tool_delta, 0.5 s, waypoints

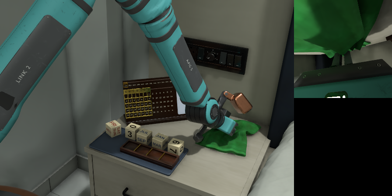R 304 686 1064, 58 64 51, -66 0 75, 8. Camera 706, 1 47 88, 100 -1 0

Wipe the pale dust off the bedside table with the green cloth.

R467519546501501500497
